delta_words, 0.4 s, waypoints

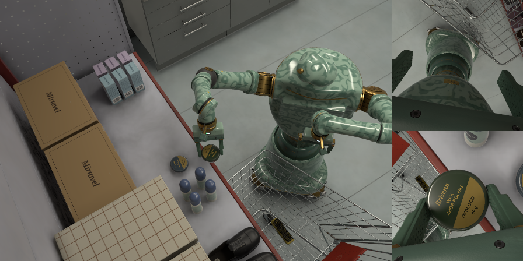R -53 1330 670, 4 91 -42, -100 0 -8, 71. L 374 1497 759, 0 100 0, -97 0 24, 110. Camera 2608, -7 86 50, 100 8 0

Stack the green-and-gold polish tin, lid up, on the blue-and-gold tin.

R left 75 up 4 near 10 cw 25 close 10 L right 0
